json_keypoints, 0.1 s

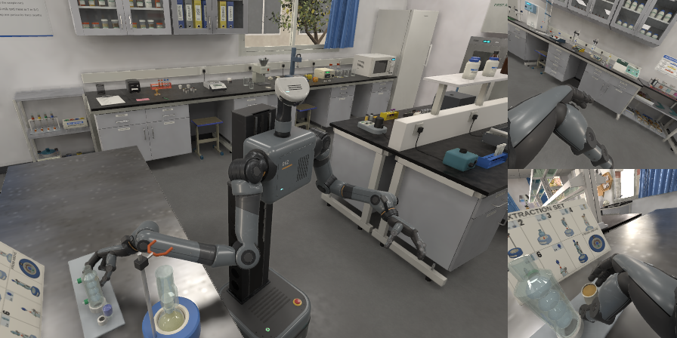R -108 -729 73, 27 -69 -67, -93 -35 -1, 47, tips 17 16 123, 27 80 125, 6 79 124, -13 40 66. L 561 126 119, 35 -79 -51, -91 -41 -1, 96, tips 17 13 122, 29 -106 123, 6 -107 125, -18 -107 121. Base. Camera 778 -887 887, -63 63 -46, 70 71 3
{"right": {"points": [-139.8, -646.1, 152.7, -76.3, -717.6, 72.9, -138.8, -741.3, 72.4], "thumb": [17.0, 16.1, 123.3], "index": [26.5, 79.8, 124.7], "middle": [5.6, 79.1, 124.1], "ring": [-13.1, 40.2, 66.1]}, "left": {"points": [519.1, 220.0, 179.9, 508.5, 102.2, 118.5, 614.5, 149.2, 119.6], "thumb": [16.8, 12.6, 122.0], "index": [29.1, -106.0, 123.5], "middle": [5.6, -106.9, 124.6], "ring": [-18.0, -107.0, 121.0]}, "base": [0.0, 0.0, 0.000]}

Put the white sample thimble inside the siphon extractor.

{"right": {"points": [-138.9, -647.2, 152.1, -77.5, -719.6, 72.3, -135.9, -741.7, 71.9], "thumb": [17.0, 20.1, 123.3], "index": [26.5, 76.8, 124.7], "middle": [5.6, 77.1, 124.1], "ring": [-13.1, 40.2, 65.1]}, "left": {"points": [519.1, 220.3, 179.8, 508.5, 102.5, 118.5, 614.5, 149.4, 119.6]}}
